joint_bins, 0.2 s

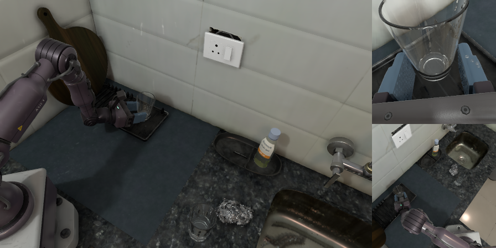R joints -53 67 8 103 -136 70 -12, 347 362 60, 92 25 -31, 27 -96 0, 55. Camera 299 -318 749, 22 63 -75, 96 -27 6

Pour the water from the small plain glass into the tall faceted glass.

128 128 128 128 128 128 128 140
